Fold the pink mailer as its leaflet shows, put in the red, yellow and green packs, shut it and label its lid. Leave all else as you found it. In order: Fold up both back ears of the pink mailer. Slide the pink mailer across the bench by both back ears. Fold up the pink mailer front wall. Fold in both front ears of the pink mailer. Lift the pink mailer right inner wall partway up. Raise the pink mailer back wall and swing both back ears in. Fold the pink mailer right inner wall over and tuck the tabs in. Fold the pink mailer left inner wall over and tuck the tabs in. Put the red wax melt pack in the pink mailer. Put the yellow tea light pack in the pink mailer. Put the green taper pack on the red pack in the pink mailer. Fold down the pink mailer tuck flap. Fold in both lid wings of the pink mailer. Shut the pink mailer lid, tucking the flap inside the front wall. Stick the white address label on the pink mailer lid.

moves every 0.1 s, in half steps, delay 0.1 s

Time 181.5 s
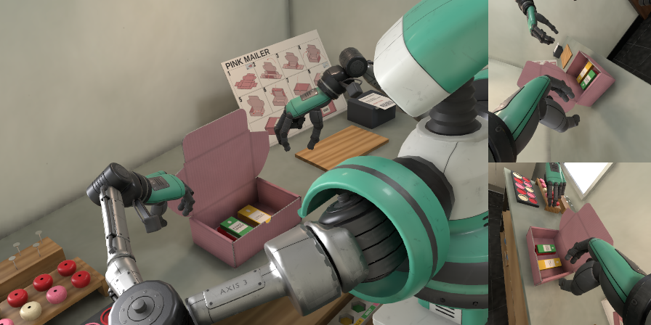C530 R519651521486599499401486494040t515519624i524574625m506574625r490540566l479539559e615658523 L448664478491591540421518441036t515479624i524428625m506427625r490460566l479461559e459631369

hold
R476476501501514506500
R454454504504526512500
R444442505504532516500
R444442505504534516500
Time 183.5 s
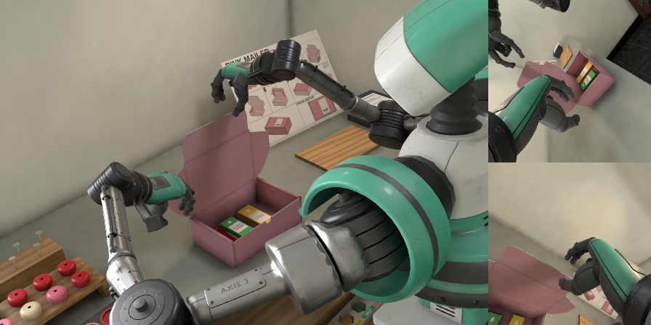C530 R480625530471591530438458566040t515519624i524574625m506574625r490540566l479539559e573644521 L448664479490591540421518441036t515479624i524428625m506427625r490460566l479461559e459631369

hold
R494522501t500505500i500495500m500495500
R490544503
R491552507t500505500i500495500m500495500
R493544507t500504500i500495500m500495500
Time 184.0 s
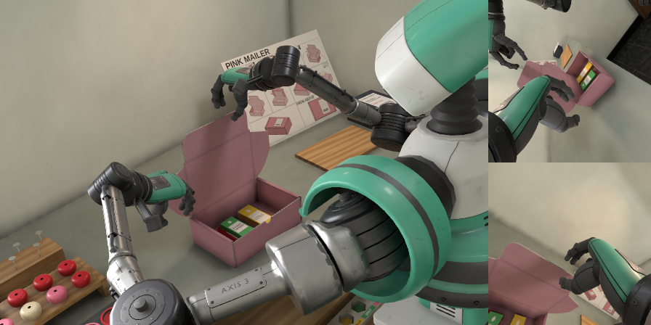C530 R479630530471591530438458566033t515522624i524571625m506571625r490540566l479539559e575647520 L448664478490591540421518441036t515479624i524428625m506427625r490460566l479461559e459631369

R497528504t500504500i500495500m500495500
Rt500504500
Rt500503499m500498499
Rt500508498i499496499m500496499r500500498l500500498
Rt500504500i500495500m500495500r499500500l501500500
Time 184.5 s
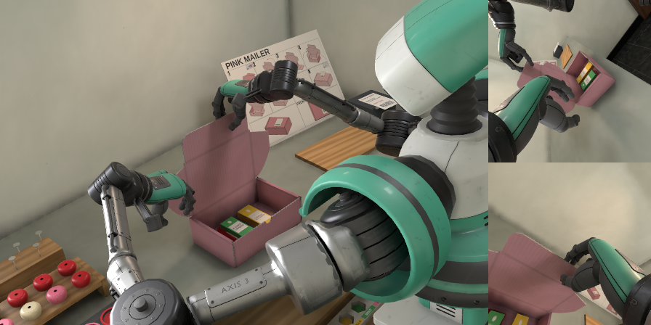C530 R478636531471591530438458566021t515528624i524565625m506564625r490540566l479539559e577650520 L448664479490591540421518441036t515479624i524428625m506427625r490460566l479461559e459631369

hold
Rt500501501i500496500m500496500r500500501l500500501
Rt500503500i500495500m500495500
Rt500504500i500495500m500495500
Rt500504500i500495500m500495500
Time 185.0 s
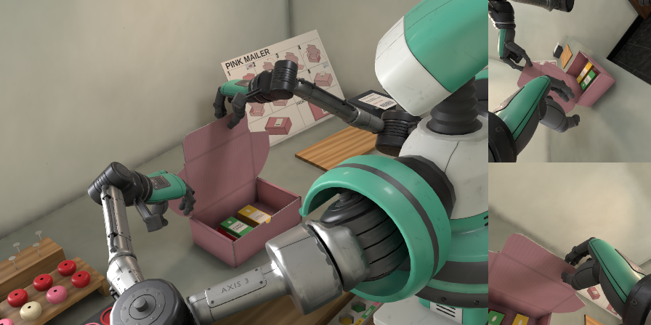C530 R478636531471591530438458566010t515533624i524558625m506558625r490540566l478539559e577650520 L448664479490591540421518441036t515479624i524428625m506427625r490460566l479461559e459631369

Rt500504500i500495500m500495500
Rt499504500i500495500m500495500
Rt500502499i500499499m500499499
Rt500507498i499497498m499497498r500500499l501500499
Rt501513495i498495497m499495496r500500497l501500497
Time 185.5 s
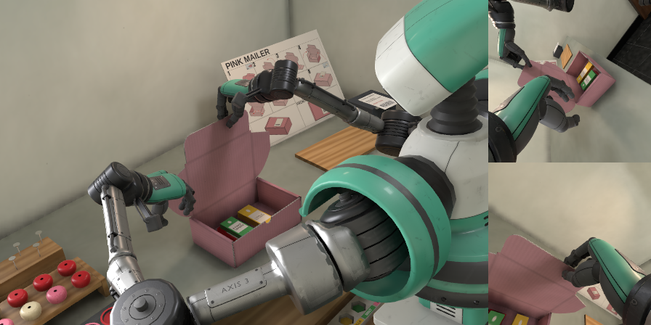C530 R478636531471591530438458566001t515537625i524553626m507553626r490540566l478539559e576650520 L448664479490591540421518441036t515479624i524428625m506427625r490460566l479461559e459631369

Rt501514495i498494498m499494497
Ri498493498m500493497r500500497l501500497
Rr500500497l501500498
Ri499493497l500500498
Rr500500497l500500498
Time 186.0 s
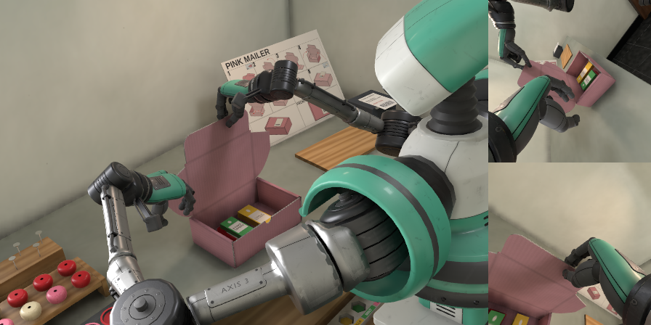C530 R478636531471591530438458566000t515539624i523552626m507553625r490540562l479539555e577650520 L448664479490591540421518441036t515479624i524428625m506427625r490460566l479461559e459631369

R502500498502500502500
R513502488511500511500r500501497l500501498
R523506477523500521500
R529512472528500527500
R527520472530500526500r499501498l500501499
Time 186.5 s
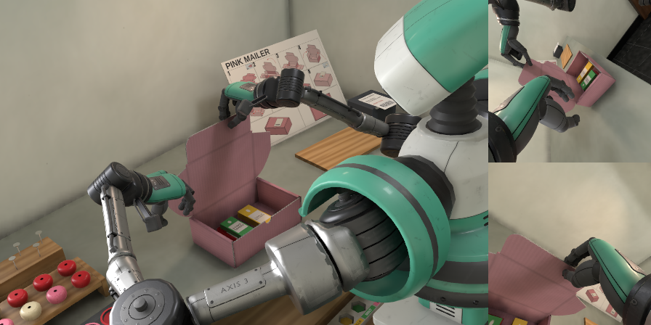C530 R480636530466587535440451564000t515538624i524552625m507553625r490540558l479540553e581653520 L448664479491591540421518441036t515479624i524428625m506427625r490460566l479461559e459631369

R523526475529502524500e556530499
R521534477527502525500
R516542484527500525500i497491497m499492496r500502499l500501499
R513552488527500525500t501509497
R507558493527500525500i497489496m498490495
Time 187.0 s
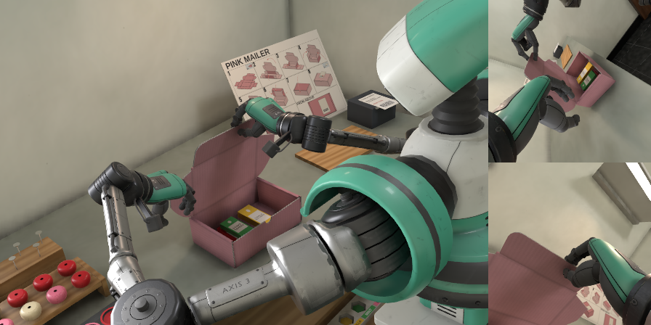C530 R486639523446562557458421545000t516542623i524555626m507555626r490542556l478541551e595661519 L449664478490591540421518441036t515479624i524428625m506427625r490460566l479461559e459631369

R504562498527500525500t501508497i498490496m498491495
R500560502527500523500e527518488
R499556504527502525500e515512492
R495552507527502525500t501511496i498492497m500492497
R493550509529500524500
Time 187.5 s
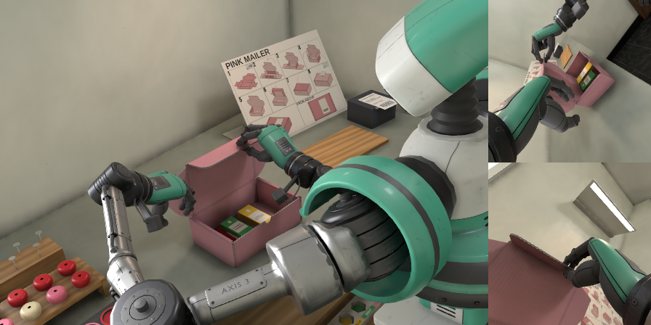C530 R488650521435531569479405523000t515541623i524555626m506555625r490543556l478542551e603667516 L448664478490591540421518441036t515479624i524428625m506427625r490460566l479461559e459631369

R490548513529500524500
R486546516525500523500
R488532514516500514500
R493520507
hold
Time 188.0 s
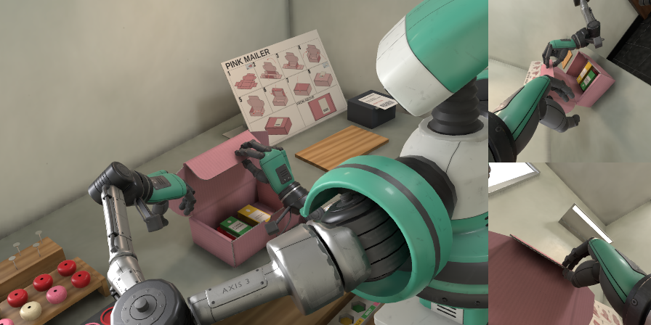C530 R486657523431499573501400500002t515539624i524556626m507557626r490543556l478542551e599669513 L448664478490591540421517441036t515479624i524428625m506427625r490460566l479461559e459631369

hold
R502498498484500486500
R507482493472500473500
R509470493468500468500e526492511
R507466495468500470500e514490512
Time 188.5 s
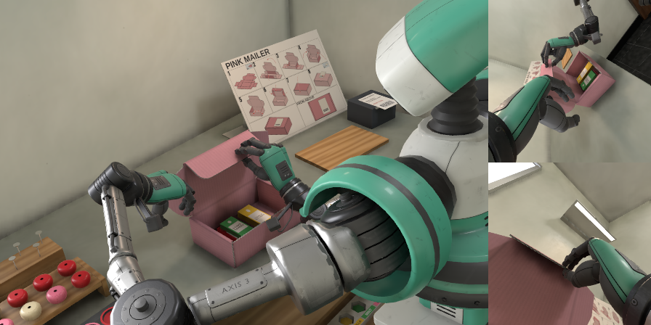C530 R486655523432510573494400508002t515539624i524556626m507557626r490543556l478542551e601669513 L448664478490591540421518441036t515479624i524428625m506427625r490460566l479461559e459631369

R504462498470500472500t501514494i499492497m499492496
R500462500472500473500t501510496i499494498m499494497
R500474500482498482500t500503499i500498499m500499499
Rt500499500i499501500m500501500
Rt500498500i499502500m500502500
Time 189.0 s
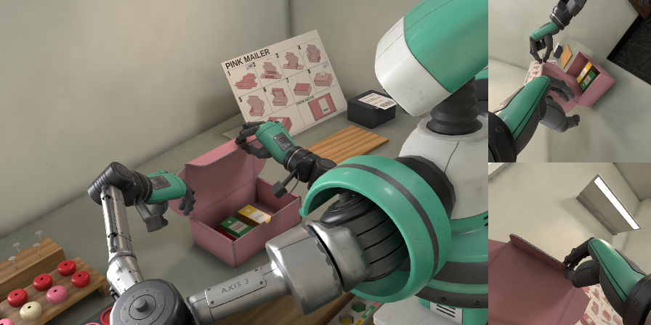C530 R487647521437541566472409530000t515540623i524555626m506556626r490543556l478542551e602667516 L448664479491591540421518441036t515479624i524428625m506427625r490460566l479461559e459631369

Rt500497500i499502500m500502500
Rt500497500i500502500m500503500
Rt500494501i500507500m500507500r500499501l500499501
Rt500491501i500510499m500509499r500499502
Rt500493501i500509499m500506500r500498506l501498505
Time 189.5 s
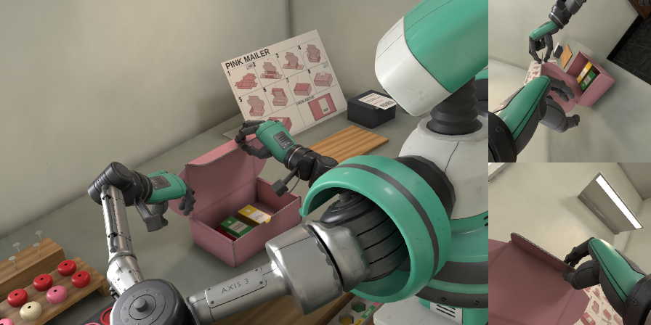C530 R487647521437542566471409531009t515536623i523560626m506561626r490543556l478542551e602667516 L448664479490591540421518441036t515479624i524428625m506427625r490460566l479461559e459631369

Ri500503500m500502500r500499504l501499504
Ri500499500m500499500r500499507l501499506
Rt500499500r500499505
Rr500499503l501499503
Rm500499499r500500502l500500502
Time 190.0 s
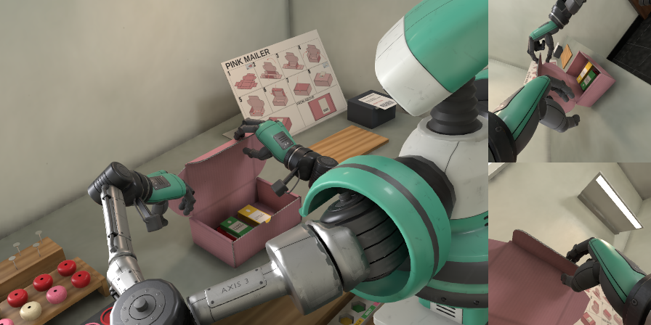C530 R487647521437542566471409531022t515529624i523566625m506566626r490540564l479539558e602667516 L448664479490591540421518441036t515479624i524428625m506427625r490460566l479461559e459631369

Rr500500501l500500501
R504498498500500498500m500499499 L500498498502502502500
R524492485495490495500 L498490486509508509500
R547486472493480493500t500496500i500503500m500502500 L496484472516514516500
R553486473495476491500t500493500i500506500m500507500e568470527 L498480466519516520500
R546490484498478488500m500508500e566460530 L500480468521518519500
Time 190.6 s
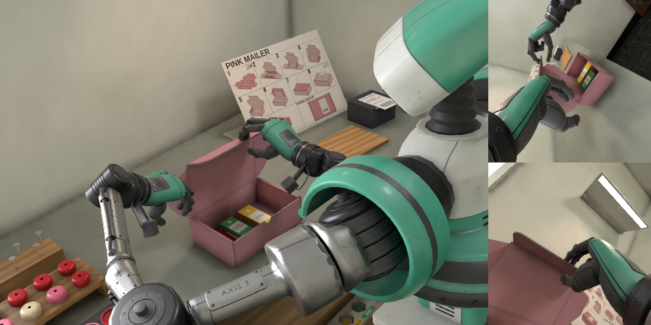C530 R492646518435546560466411531024t515528624i523567625m506566625r490540566l479539560e608665518 L447662476487588546417516446036t515479624i524428625m506427625r490460566l479461559e460630366

R540496497502476484500m500504500 L497484478520518518500
R537498507504474481500 L493488489520520516500
R535502518507472477500 L492494499522520513500
R533504524509470475500 L495498509524522513500
R532504526509472477500 L494500519524524513500
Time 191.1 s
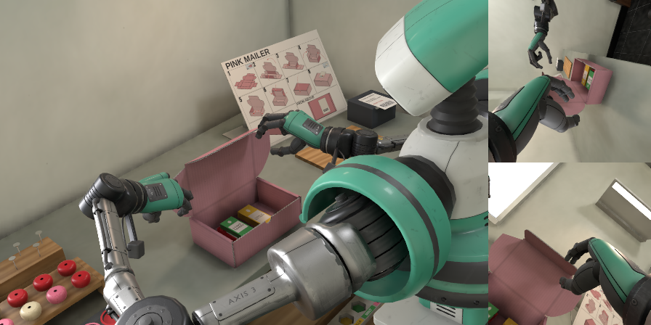C530 R502646517431555546447417519035t515522624i523572625m506573625r490540566l479539560e627651525 L446658472483575564407511464036t515479624i524428625m506427625r490460566l479461559e462628358

R529506524509474477500 L495502527524526511500
R527506525509474477500 L494504533523526509500
R528506527509474477500 L492506535523526507500
R528506527509476479500 L493506537523526507500
R527506525509476479500 L494506535523524509500
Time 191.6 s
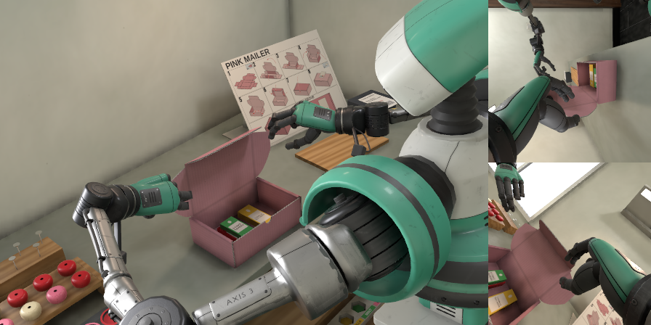C530 R510648523434566535428430497035t515522624i523572625m506573625r490540566l479539560e643632527 L445658479494558581401507487036t515479624i524428625m506427625r490460566l479461559e461635366

R525506523509476479500 L494506533521522509500
R525506521509476479500 L494504531519522508500
R523506519508478481500 L495502523513516506500
R521504519506482483500 L497502510506506503500
R518504518506482483500 L500500502
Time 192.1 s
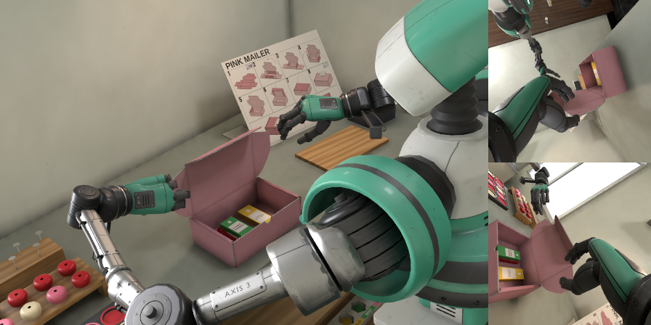C530 R517650529441575528420446476035t515522624i523572625m506573625r490540566l479539560e649620525 L444659488507543590400500508036t515479624i524428625m506427625r490460566l479461559e460641379

R520504518508480483500
R522506517510478481500
R520506518510476483500
R516504516510476485500
R512506515511478489500
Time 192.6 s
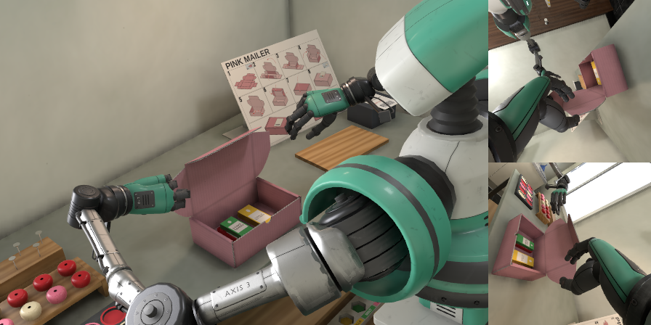C530 R523651535448582525418461458035t515522624i523572625m506573625r490540566l479539560e649618525 L444659488507542590400500508036t515479624i524428625m506427625r490460566l479461559e460641379

R510504515511478493500
R508506517511478494500
R506506517514476498500e489496507
R502506518514476500500
R498506518515476504500
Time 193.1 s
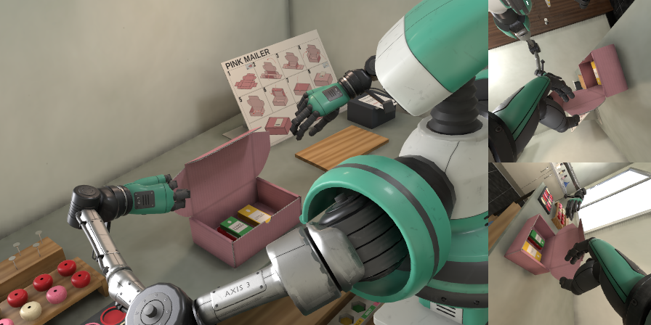C530 R525653539449583523427471438035t515522624i523572625m506573625r490540566l479539560e647618526 L444659488507542590400500508036t515479624i524428625m506427625r490460566l479461559e460641379

R494508517517474506500
R492508515517472510500
R490508515518472512500
R488508518518472516500
R484508518518472518500
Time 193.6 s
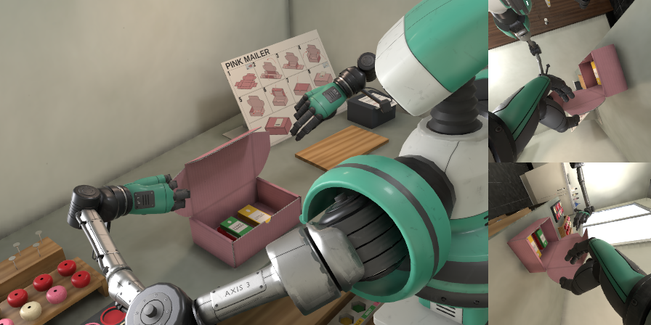C530 R523655543438576521446478419035t515522624i523572625m506573625r490540566l479539560e643620528 L444659488507542590400500508036t515479624i524428625m506427625r490460566l479461559e460641379

R482508516516472518500
R484508514516474518500
R484506514516474518500
R484506514516474518500
R482508514516476518500
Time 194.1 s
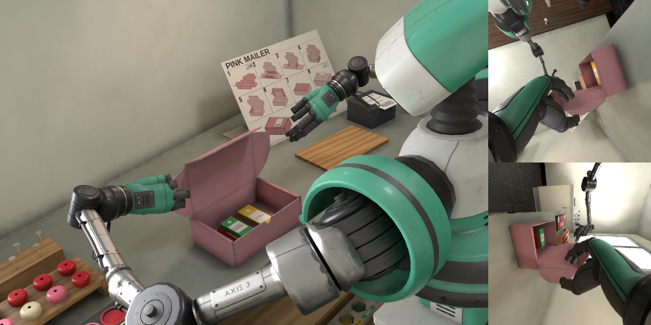C530 R518656547422561514471484406035t515522624i523572625m506573625r490540566l479539560e636624531 L444659488507542590400500508036t515479624i524428625m506427625r490460566l479461559e460641379

R482508514516476518500
R484508516516474518500e461528507
R484506516514474518500e456534506
R484508514514476516500e456534504
R489506509509486511500e470522502
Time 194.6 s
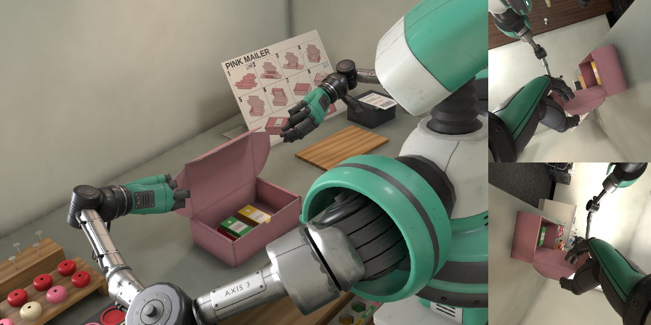C530 R514657551411546502496495400035t515522624i523572625m506573625r490540566l479539560e626631533 L444659488507542590400500508036t515479624i524428625m506427625r490460566l479461559e460641379

R494502503504494503500
hold
hold
hold
hold
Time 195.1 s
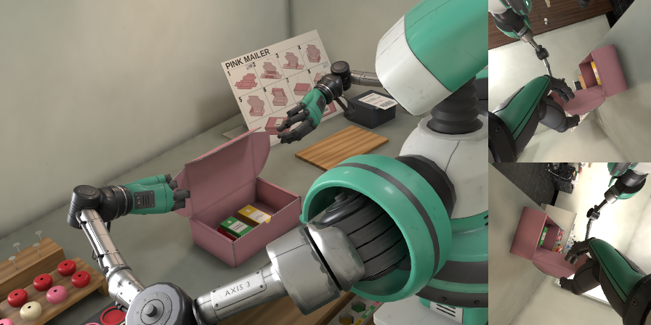C530 R512658551409542497503500400035t515522624i523572625m506573625r490540566l479539560e622633533 L444659488507542590400500508036t515479624i524428625m506427625r490460566l479461559e460641379

R500500502
hold
hold
R478508501 L501510520
R458520501e456526500 L503520542e497504541
R446526503e443536497 L503526556
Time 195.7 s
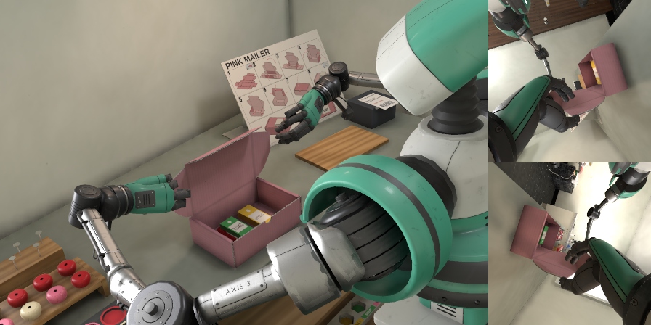C530 R509659552409542497503500400035t515522624i523572625m506573625r490540566l479539560e620634534 L444660491507542590400500508036t515479624i524428625m506427625r490460566l479461559e460642381

R448526503e447532495 L501522552
R468514500 L502514532
R490504499
hold
R502498498t500503500i500497500m500498500 Lt500497500i500503500m500503500
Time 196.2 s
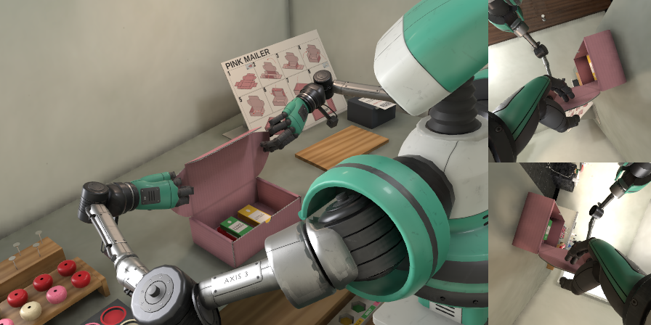C530 R500664552409542497503500400035t515522624i523572625m506573625r490540566l479539560e610640533 L445665500507542590400500508036t515479624i524428625m506427625r490460566l479461559e461643390

Rt500505500i500495500m500496500 Lt500495500i500505500m500505500
Rt500505500m500496500 Lm500505500
Rt500504500i500495500m500496500 Lt500496500i500505500m500505500
Rt500504500i500495500m500496500 Lt500496500i500505500m500505500
Ri500495500m500496500 Lt500496500i500505500m500505500
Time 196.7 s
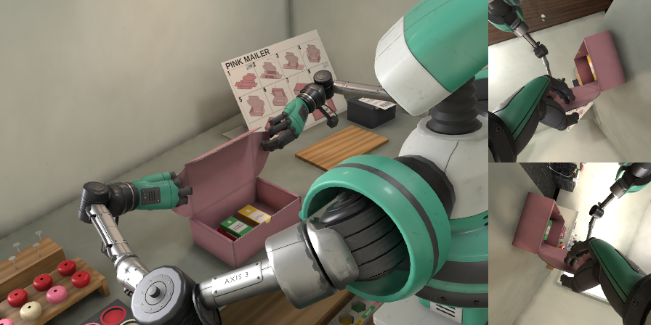C530 R500664552409542497503500400024t515527624i523566625m506568625r490540566l479539560e610640533 L445664499507542590400500508024t515473624i524434625m506434625r490460566l479461559e461643390

Rt500504500i500495500m500496500 Lt500496500i500505500m500505500
Ri500495500m500495500 Lt500496500i500505500m500505500
Rt500504500i500495500m500495500 Lt500496500i500505500m500506500
Rt500504500i500495500m500495500 Lt500501500i500505500m500500499
Rt500499500i500495500m500495500 Li500505500m500500499
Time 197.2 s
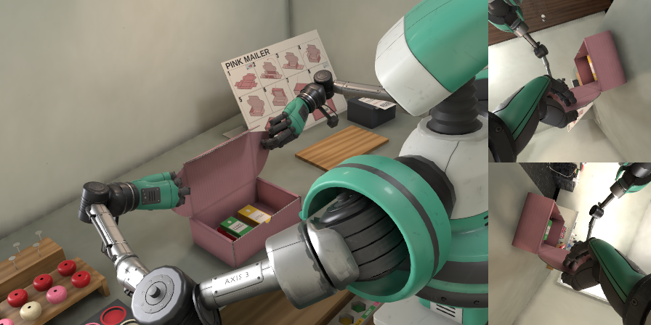C530 R501663552409542498503500400012t515532624i523558626m506561625r490540566l479539560e610640533 L445664499507542590400500508013t515469625i524442626m506439626r490460566l479461559e461643390

Ri500494500m500501500 Li500505500
Rt500501500m500498500 Lt500499500i500504500
Rt501513497i499496498m499494497r500500499l500500499 Lt501488497i499504498m500505498r500500499l500499499
Rt502523492i498492495m499489495r500500497l500500497 Lt502478493i498508496m500510496r500500497l501499498
Rt503529488i497489494m499486493l501500497 Lt503472489i497512494m499513494l501500497
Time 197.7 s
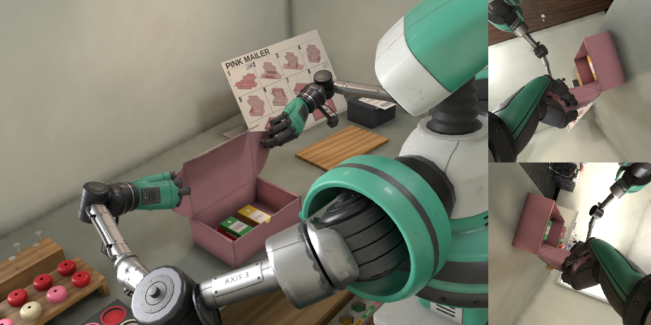C530 R501663552409542497503500400006t515534624i523552625m506559625r490540566l478539559e610640533 L445664499507542590400500508007t515466624i524447625m506441625r490460566l479461559e461643390

Rt503523490i497488494r500500497 Lt502478491i497513494r500500497l501500497
Rt502520492i497487494m499487494r500500497l501501498 Li496515493m499512494r500500497
Rl501501498 Ll500500498
Rt503521491i498486494r500500497l500500498 Lt503480491r500500497l500500498
Rm500487493r500500497l500500498 Lm499511495l500500498
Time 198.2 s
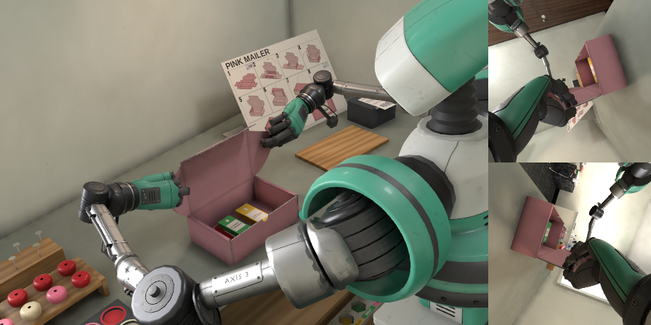C530 R500664552409542497503500400000t514539623i522552624m505557625r490540561l479540555e610640533 L445664500508542590400500508001t515461623i523448625m506444624r491460561l479461555e461643390

Lr499500497l500499498
Rr500501497l500501498e499516494
Re494530489
Re490536485 Lr500499499l500499499
Rm498488494r499501499l500501499e488536485
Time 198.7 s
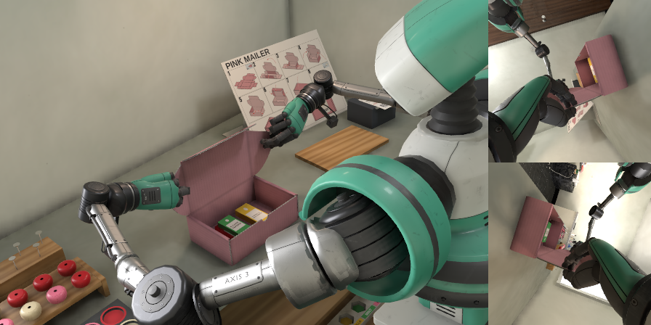C530 R500663552409542497503500400000t515539623i523552625m507556624r490541557l479541552e609643532 L445665500508542590400500509000t515461623i523448625m506444624r490460558l479460552e461643390

Re486536484
Re484536482 Lr500499499l500499499
R502498500t503522491r500502499e485534480 L500498498
R508500487500512502500e521538477 L513500490502488500500
R516500470501526506500 L530502482506474499500t503480492m500511494r500498499
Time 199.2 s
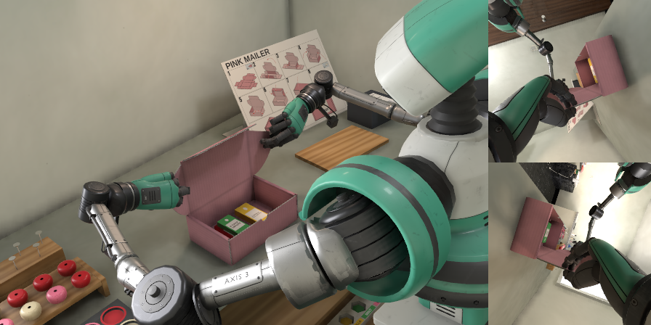C530 R500663552409542497503500400000t514539623i523551625m506556624r490542556l478542551e605652527 L445664500508542590400500508000t515461623i523448625m506444624r490459557l478458551e461643390

R519500459501534506500 L542500480506466501500
R513498458501536506500 L544500484506464501500t503479491i497514494m499512494
R503498461501536506500 L540500495506466501500
R495500464501536506500 L536504501506466499500t503477491m499509496
R492500467501536504500 L533504506504464501500
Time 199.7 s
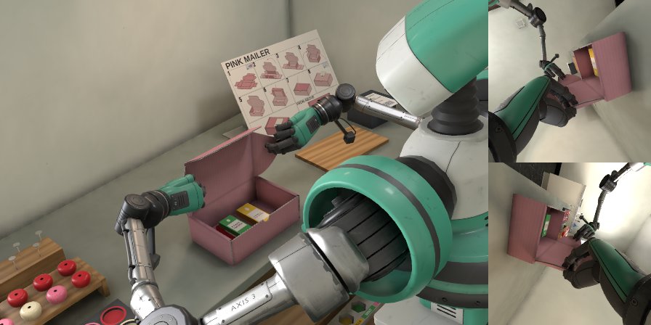C530 R503664544411538526472500404000t515539623i523551624m506553624r490543556l478542551e622659521 L453664496479537590402500478000t515462623i525450625m505448623r490457556l478458551e463644371

R490500469502534504500t503522490m500492495 L531502508504464501500e498472470
R488500473502530504500 L526504511502468502500
R487500479501524504500 L517504510500474502500
R486500484500520502500 L513506510500478500500
R486500484500520500500 L516504512500482500500
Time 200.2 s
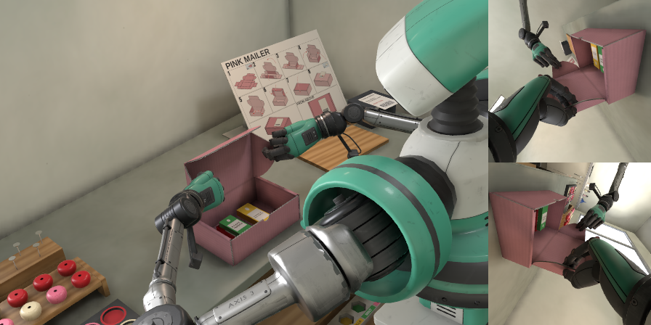C530 R501664538420535549447500415000t515540623i523552625m507553623r490543556l478542551e631659518 L459664498454535582413500452000t515462623i525450625m505448623r490457556l478458551e463638364

R484500484500518500500e492508497 L516504514500482500500
R484500486500518500500e485516492 L516504516500482500500t502477490i494514493m500506497e506534515
R484500488502516500500t501520491i496485493m499493496e480526484 L514504516500482500500
R480500486502520500500e466542472 L513504521498478502500
R472498486500528500500 L514506528498472502500
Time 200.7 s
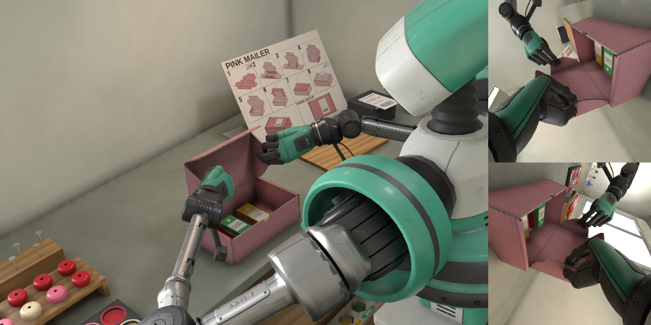C530 R498664535429534562434500425000t515540622i520553625m507553623r490543556l478542551e629663516 L463664501443534575421501439000t516462623i527450625m505449623r490457556l478458551e463641367

R472498489500528500500i500483492 L510504527498472500500i492514493m500504498
R483498492 L504504516498482500500
hold
Rt499520492i496485493 Li492516492
R498502498500500498500
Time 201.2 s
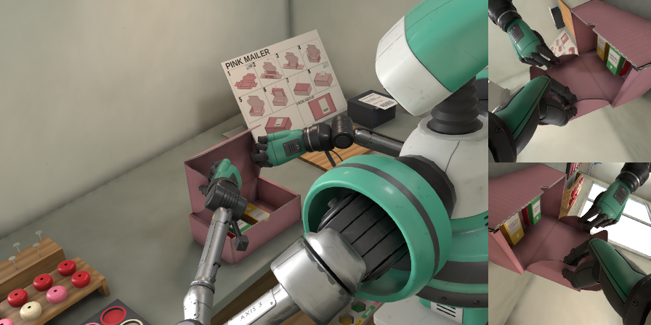C530 R495663534439534572424499435000t518539623i526552625m507552623r490543556l478542551e620672508 L464664504432534565431500428000t517462623i527450625m505449623r490457556l478458551e468655374

R496504499t497521491m499495497
hold
hold
L496502502e515524504
L498502502500500500500e531546508
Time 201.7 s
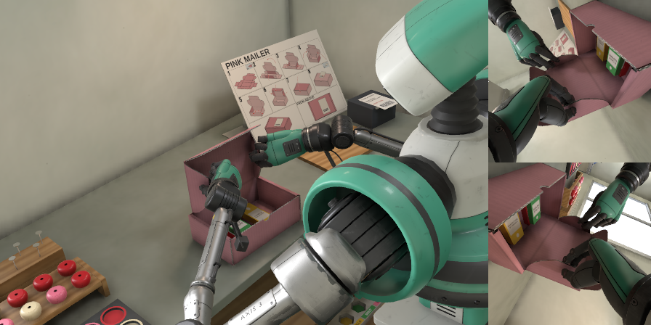C530 R495663534439533572424499436000t518539623i527552625m507551623r490543556l478542551e620673508 L464664504432534565431500428000t515461623i522449625m505449623r490457556l478458551e468655374

Rm499496498 Le542556511
L500502502e546556514
L500502502498500500500t501478490e551556518
L500502502e557558523
Rt496522490i492485492 L500502502e562556526
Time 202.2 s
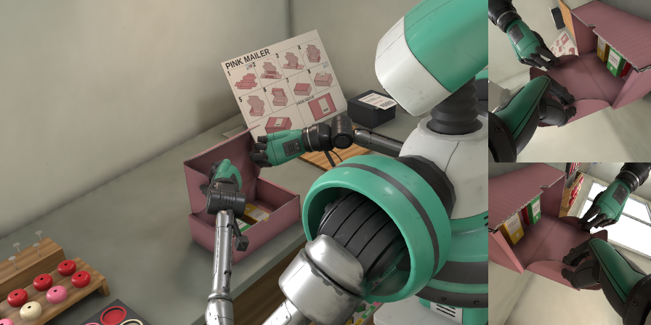C530 R495663534439533572424499436000t518539623i527552625m506552623r490543556l478542551e620673508 L464664505432534565431501427000t515461623i522448625m505448623r490457556l478458551e478668376

R504506501500492498500 L498502496498508500500e540534511
R517506508500478498500m500497499 L490504483498522500500e487484476
R528506514499466496500 L482504472498532500500e445444449
R529504522499462496500 L474502469498536500500t501479491i497519491e437428448
R528504529499462496500e536432542 L470502474498538498500e449438464
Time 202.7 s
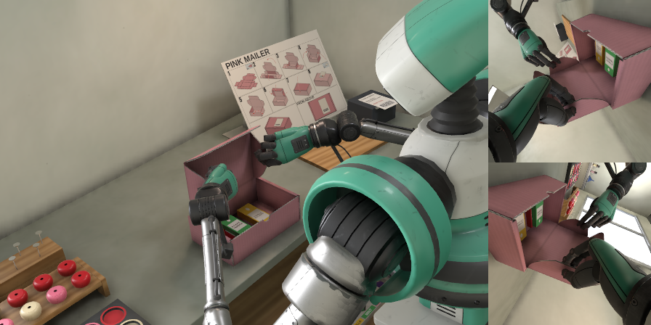C530 R498663535428534561435500424000t518539623i527551625m506551623r490543556l478542551e627665515 L462664501443534575420500439000t515460623i522448625m505448623r490457556l478458551e481669373

R524504533499464496500e514470516 L467500478498538498500e468456484
R517502526498466498500t498514495i494491496m500498499e499494504 L474500483498532498500t501487495i499512495m500503498e482480500
R510500515t500503499i499499500m500499500 L485498492500520500500t501497499i500501499m500501500e493494505
Rt501499500i501501500m500501500 Lt501500500i500498500m500499500
R500500500t501499500i502502500m500501500 Lt500501499i500498500m500498500
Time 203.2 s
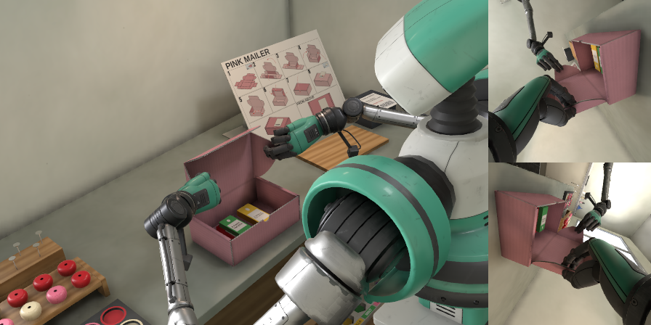C530 R502663540416535541456499410000t517537623i526551625m506552624r490543556l478542551e632656520 L457665497464535586408500461000t514462623i522448625m506448624r490457556l478458551e473660369

Rt501499500i501502500m500502500 Lt500501499i500498500m500498500
R500500500500498500500t500498500i501503500m500503500 L500500500t500501499i500497500m500497500
Rt500492500i501511500m500509501r500498502l500499502 Lt500507501i500489500m500492501r500502502l500501502
Rt499491500i499511500m500509501r500499504l501498503 Lt500509501i501489500m500491501r500501504
Rt498494500i497509500m500508501r500497504l501498505 Lt500508501m501492501r500503504l501502506
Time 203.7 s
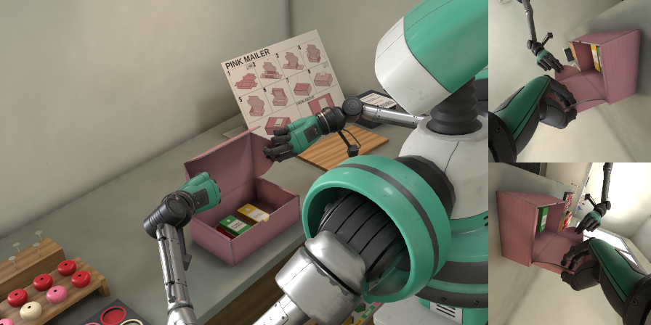C530 R502663540416535541456500410013t517531624i528559625m506559624r490542557l478541552e631656520 L457665497464535586408500461012t515467623i522440625m506441624r490458557l478459552e473660369

Rt498499501i497504501m500504501r500499505l500500504 Li501497500r500501506l501501503
Ri497501501r500500504l500500502 Li501499500r500500504
Rr500500504l500500502 Lt501499500r500500504l501501503
Ri499500500r500500502
Rr500500502l500500502 Lr500500502
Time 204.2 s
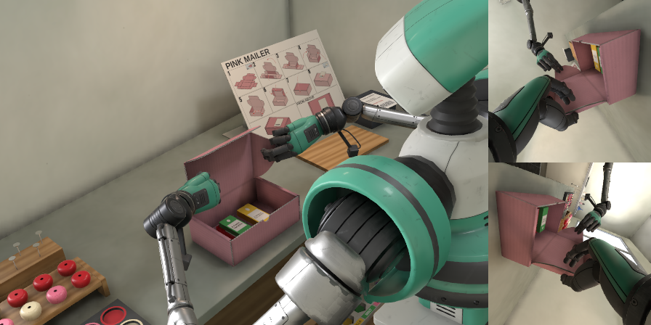C530 R502663540416535541456500410021t515528625i524565626m506565625r490541564l478540557e631656520 L457665497464535586408500461023t515473624i523435625m507435625r490460564l479461557e473660369

Rr500500502 Ll500500502
Lt500499500
Lt500499501r500500501
Rl501499501 L502500498t500498501
hold
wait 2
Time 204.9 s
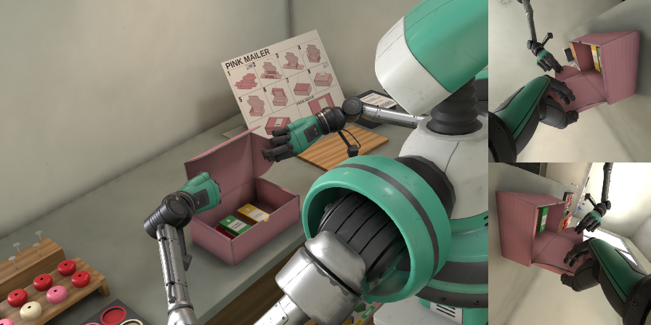C530 R502663540416535541456500410021t515529625i524565625m506565625r490540566l479539560e631656521 L457665497464535586408500461022t515472625i523435625m507435625r490459566l479461560e473660368

R525490489t500498500i500502500m500502500 L509490475t500501499i500499500m500498500
R546480480500498498500t500493500i500507500m500508500 L518480451498502498500t500507499i500493500m500492500
R552478481498500496500t500487500i500512500m500513500 L517478447498500496500t500515499i500488500m500487500
R541482489493504495500t500488500i500512500m500512500 L509482459495496493500t500514500i500488500m500488500
R532486500485510490500 L496486468488490485500t500508500i500492500
